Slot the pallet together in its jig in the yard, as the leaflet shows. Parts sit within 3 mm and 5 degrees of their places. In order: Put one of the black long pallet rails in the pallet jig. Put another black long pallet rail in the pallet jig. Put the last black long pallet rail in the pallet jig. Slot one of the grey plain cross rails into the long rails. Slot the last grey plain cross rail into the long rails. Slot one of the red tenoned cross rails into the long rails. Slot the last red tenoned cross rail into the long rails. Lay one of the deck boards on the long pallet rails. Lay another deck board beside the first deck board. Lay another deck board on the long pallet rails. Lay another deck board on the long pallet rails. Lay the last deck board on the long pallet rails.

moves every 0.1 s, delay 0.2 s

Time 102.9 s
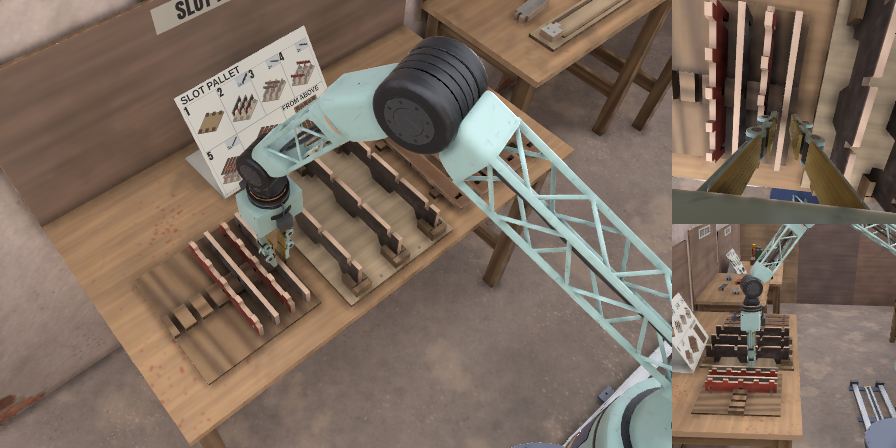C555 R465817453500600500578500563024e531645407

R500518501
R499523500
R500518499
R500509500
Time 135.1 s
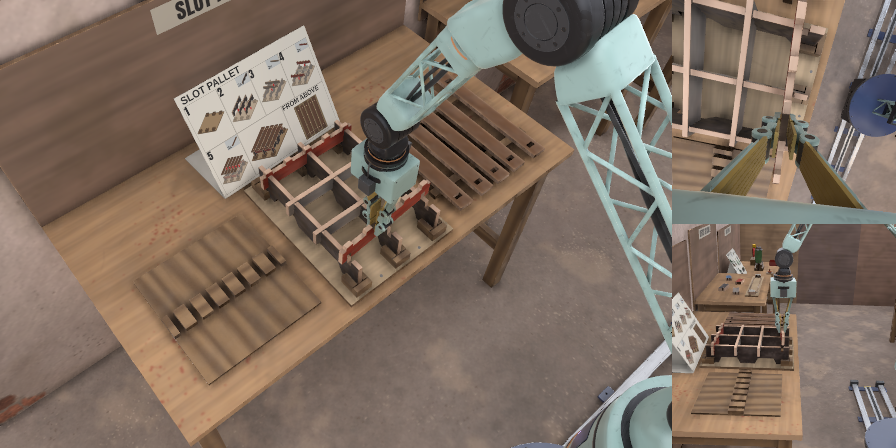C555 R527799461498600499564500423011e569613415

hold
hold
hold
R500506500
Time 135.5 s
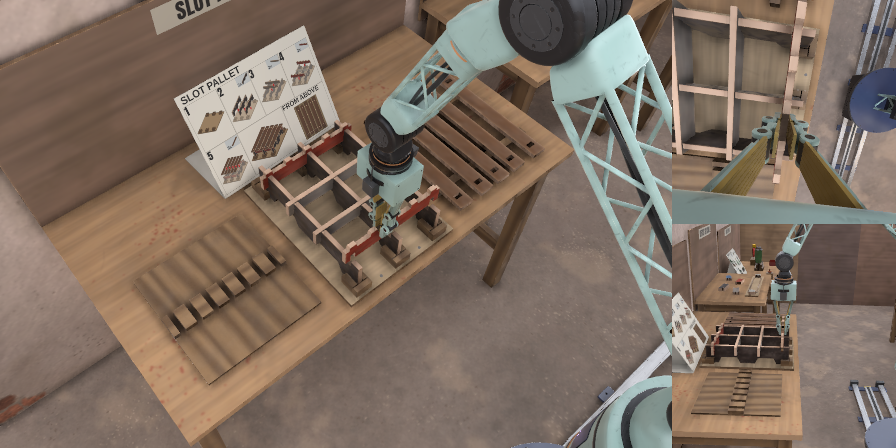C555 R528800461500600500563500422011e568615415

R500513500
R500516501
R500514500
R500515500
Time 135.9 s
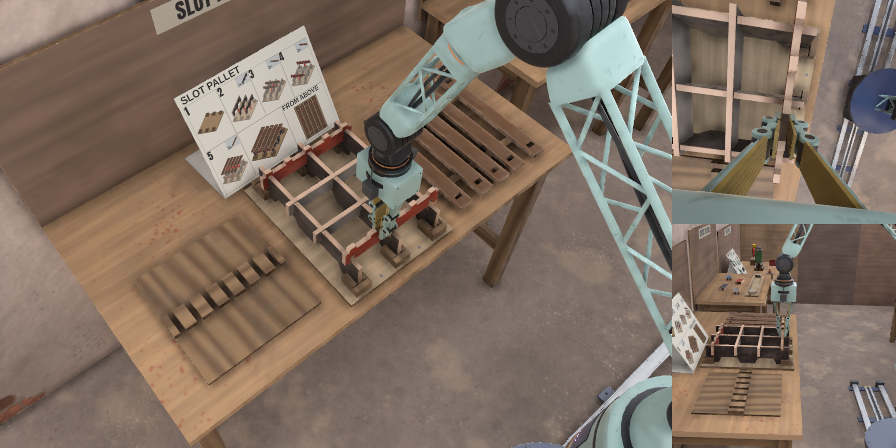C555 R528805461500600500563499422011e566618417

R500515500
R500514500
R500512500
R500508500
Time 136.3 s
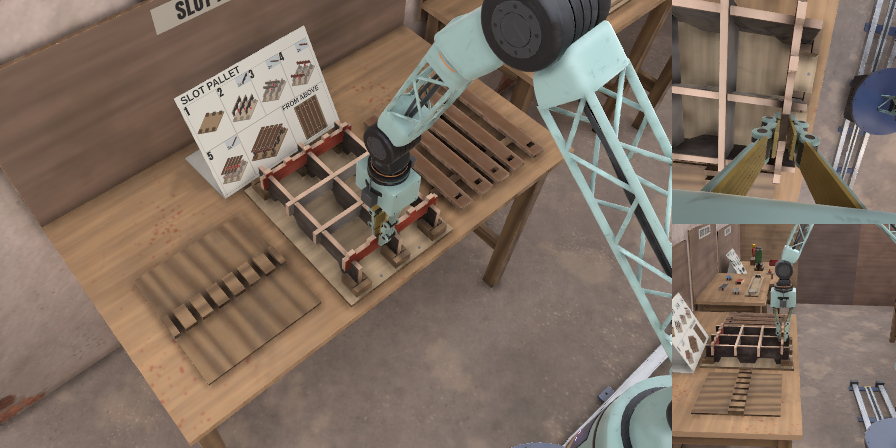C555 R528811461500600500563500422011e564622420

hold
hold
R500500500500500500513
hold
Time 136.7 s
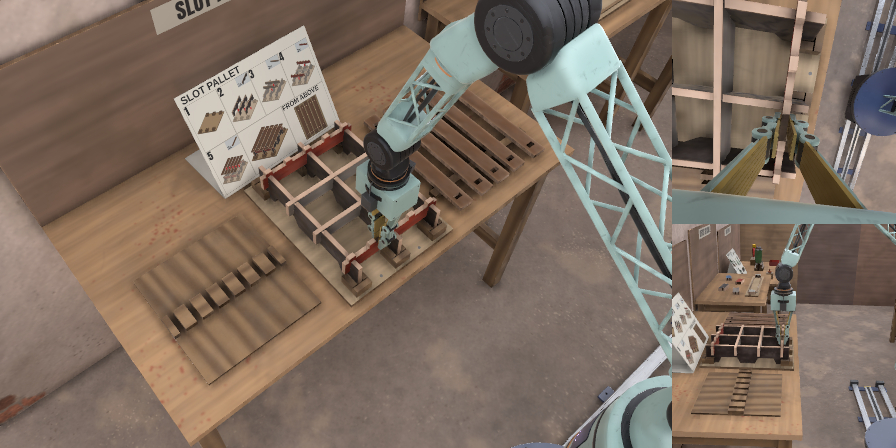C555 R528813461500600500563500422011e563623421

hold
hold
hold
hold
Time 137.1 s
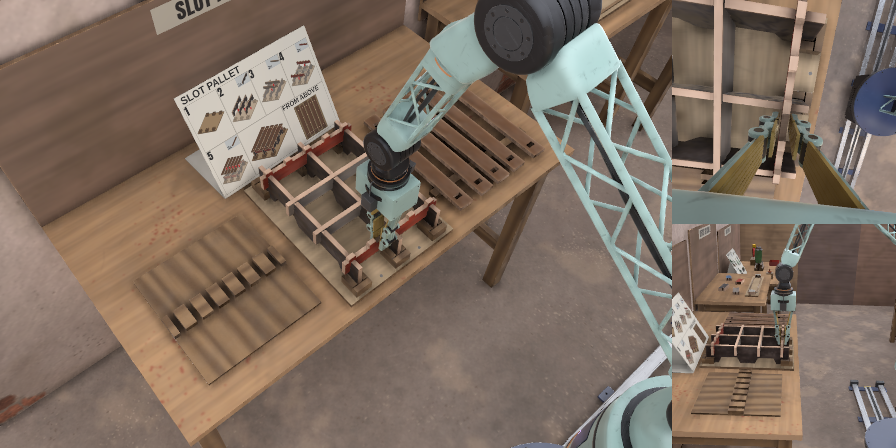C555 R528813461500600500563500422024e563623421

R500494500
R500482500
R501470501500496500530
R501462503500489500500
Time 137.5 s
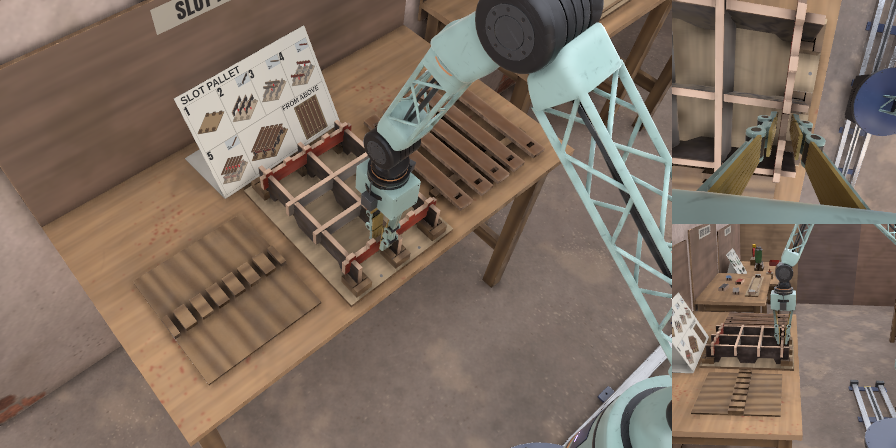C555 R528808461500600500563500422024e564621419

R503463512500484500500
R508470525500482499500
R511482536499482499500
R512491542499482500500
